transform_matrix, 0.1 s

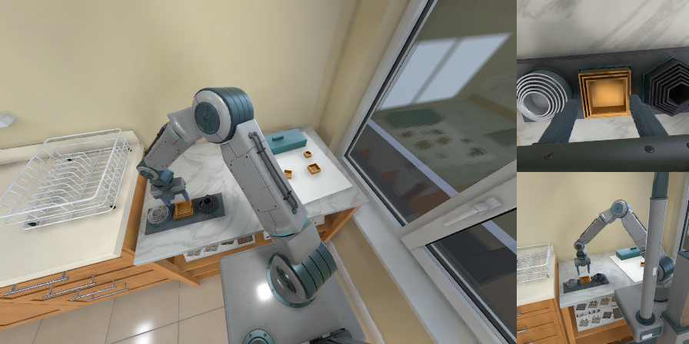R 440 359 100, 1 0 -100, 2 -100 0, 64. Base. Head -15 51. Camera -3 130 735, 61 -17 -77, -26 -96 0
matrix: 1.000 0.017 0.012 0.440 0.017 -1.000 0.004 0.359 0.012 -0.004 -1.000 0.100; gripper: 0.064
base: 0.000 0.000 0.000
head: -0.267 0.882

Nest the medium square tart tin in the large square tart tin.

matrix: 1.000 0.021 0.009 0.446 0.021 -1.000 -0.001 0.302 0.009 0.002 -1.000 0.100
head: -0.266 0.882
